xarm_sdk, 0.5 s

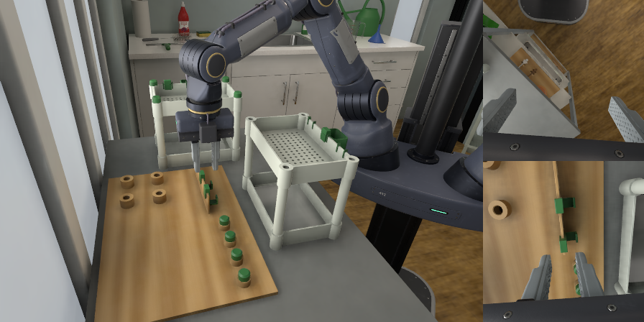R 500 -438 133, -1 0 -100, -70 72 1, 28. L 366 90 292, 0 0 -100, 0 100 0, 110. Base. Camera 991 -99 506, -76 -39 -52, -48 88 4
right.set_servo_cartesian([500.0, -438.2, 132.9, 179.6, -0.1, -135.7])
right.set_gripper_position(216)
left.set_servo_cartesian([366.4, 90.1, 292.4, 179.9, -0.1, -180.0])
left.set_gripper_position(850)
base.move(0.0, 0.0, 0.0)

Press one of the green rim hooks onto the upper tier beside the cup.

right.set_servo_cartesian([500.2, -438.7, 109.4, 179.9, 0.0, -135.7])
left.set_servo_cartesian([366.5, 90.1, 292.3, 180.0, 0.0, -180.0])
